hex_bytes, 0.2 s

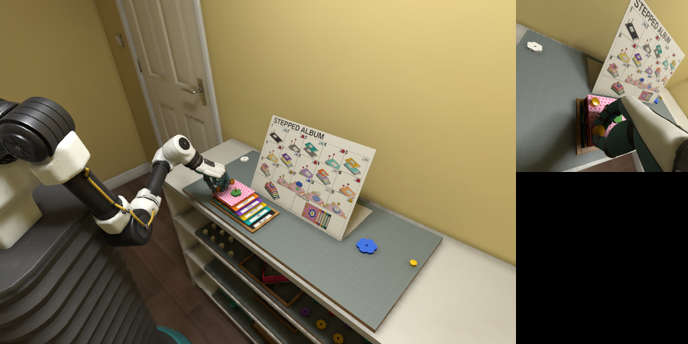R -204 675 922, -1 100 0, 98 1 19, 12, tips 14 33 124, 25 60 125, 6 60 125, -10 42 56, -22 42 51. Base. Camera 1558, -5 56 83, 100 8 0

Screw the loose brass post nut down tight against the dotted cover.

80A80A8117F4818CF1FFF8047BA81D80881480980582881680A8107FD800800800800800800
